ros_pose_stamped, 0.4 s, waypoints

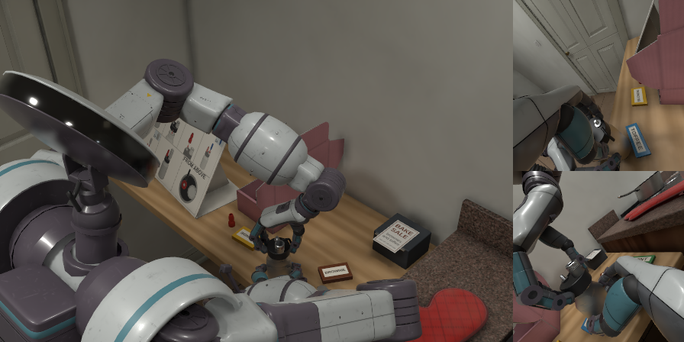R 584 104 69, 74 56 -38, 61 -80 -1, 59, tips 21 17 153, 30 97 155, 6 97 154. L 595 113 145, 0 1 -100, 56 -83 -1, 49, tips 21 -23 153, 34 -91 154, 8 -94 155. Base. Camera -280 -701 1299, 56 57 -60, 69 -72 -3
right_pose: {position: {x: 0.5844, y: 0.1038, z: 0.0687}, orientation: {x: -0.787, y: -0.264, z: -0.528, w: 0.180}}
right_gripper: {position: 0.0594}
right_thumb: {thumb_x: 0.0208, thumb_y: 0.0169, thumb_z: 0.1533}
right_index: {index_x: 0.0295, index_y: 0.0968, index_z: 0.1547}
right_middle: {middle_x: 0.0064, middle_y: 0.0967, middle_z: 0.1545}
left_pose: {position: {x: 0.5953, y: 0.1126, z: 0.1450}, orientation: {x: -0.957, y: -0.291, z: -0.004, w: 0.007}}
left_gripper: {position: 0.0495}
left_thumb: {thumb_x: 0.0207, thumb_y: -0.0227, thumb_z: 0.1530}
left_index: {index_x: 0.0339, index_y: -0.0906, index_z: 0.1545}
left_middle: {middle_x: 0.0084, middle_y: -0.0945, middle_z: 0.1548}
base: {forward: 0.0000, left: 0.0000, turn_left: 0.000}

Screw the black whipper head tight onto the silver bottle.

right_pose: {position: {x: 0.5844, y: 0.1048, z: 0.0682}, orientation: {x: -0.787, y: -0.266, z: -0.527, w: 0.181}}
right_gripper: {position: 0.0447}
right_thumb: {thumb_x: 0.0217, thumb_y: 0.0502, thumb_z: 0.1464}
right_index: {index_x: 0.0289, index_y: 0.0738, index_z: 0.1505}
right_middle: {middle_x: 0.0069, middle_y: 0.0841, middle_z: 0.1517}
left_pose: {position: {x: 0.5959, y: 0.1118, z: 0.1449}, orientation: {x: -0.958, y: -0.287, z: -0.008, w: 0.002}}
left_gripper: {position: 0.0370}
left_thumb: {thumb_x: 0.0207, thumb_y: -0.0216, thumb_z: 0.1531}
left_index: {index_x: 0.0341, index_y: -0.0917, index_z: 0.1546}
left_middle: {middle_x: 0.0074, middle_y: -0.0946, middle_z: 0.1549}
